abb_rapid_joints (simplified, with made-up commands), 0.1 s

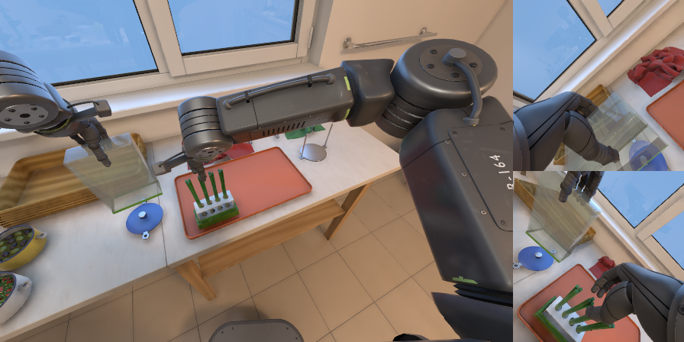R joints 110 9 -98 108 71 -67 77, 441 119 202, 0 0 -100, 87 49 0, 21, tips 12 22 105, 20 56 105, 6 56 106, -8 34 55, -18 32 50. L joints 152 67 -138 125 77 -78 78, 465 319 256, 0 0 -100, -90 -43 0, 51, tips 13 -2 105, 18 -66 105, 3 -66 105, -10 -65 103, -23 -72 92. Torso joints 703. Base. Head -3 47. Camera 133 -2 533, 68 -3 -73, -5 -100 0
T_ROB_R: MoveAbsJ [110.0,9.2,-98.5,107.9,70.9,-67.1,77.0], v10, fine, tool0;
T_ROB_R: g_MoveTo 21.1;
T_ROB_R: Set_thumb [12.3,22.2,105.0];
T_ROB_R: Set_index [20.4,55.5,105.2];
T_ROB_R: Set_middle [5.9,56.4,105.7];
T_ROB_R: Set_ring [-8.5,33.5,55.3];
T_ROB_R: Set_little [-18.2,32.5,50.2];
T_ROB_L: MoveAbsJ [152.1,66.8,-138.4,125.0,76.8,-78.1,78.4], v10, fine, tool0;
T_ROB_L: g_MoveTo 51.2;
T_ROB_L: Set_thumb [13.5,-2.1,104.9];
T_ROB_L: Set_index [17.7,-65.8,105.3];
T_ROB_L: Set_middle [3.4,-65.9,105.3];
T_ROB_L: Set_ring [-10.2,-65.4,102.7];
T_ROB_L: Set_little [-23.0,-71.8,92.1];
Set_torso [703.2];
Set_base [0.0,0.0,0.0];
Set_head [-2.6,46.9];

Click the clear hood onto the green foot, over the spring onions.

T_ROB_R: MoveAbsJ [110.6,6.5,-97.2,104.8,72.5,-68.0,76.2], v150, fine, tool0;
T_ROB_R: Set_thumb [12.0,21.8,105.0];
T_ROB_R: Set_ring [-8.5,33.5,55.2];
T_ROB_R: Set_little [-18.0,32.4,50.3];
T_ROB_L: MoveAbsJ [152.2,66.9,-138.5,125.0,76.8,-78.1,78.3], v10, fine, tool0;
T_ROB_L: g_MoveTo 36.2;
T_ROB_L: Set_thumb [13.5,-17.1,104.9];
T_ROB_L: Set_index [18.1,-56.6,104.0];
T_ROB_L: Set_middle [3.6,-62.2,104.5];
T_ROB_L: Set_ring [-9.7,-61.5,101.6];
Set_base [0.0,-0.1,0.0];
